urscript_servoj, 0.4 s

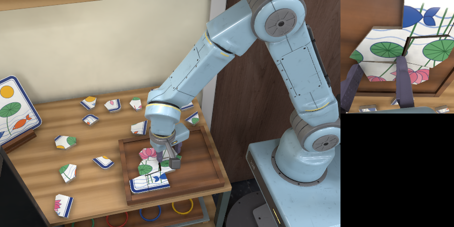R joints 8 24 0 122 -5 35 48, 482 -52 895, 7 3 -100, 93 36 7, 50. Torso joints 469. Base. Camera 568 486 1648, -14 -67 -73, -98 21 -1
servoj([0.1339, 0.4237, -0.0049, 2.1285, -0.0859, 0.6141, 0.8429])
rq_move(77)
set_torso([0.469])
set_base([0.000, 0.000, 0.0000])

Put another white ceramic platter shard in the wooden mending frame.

rq_move(24)
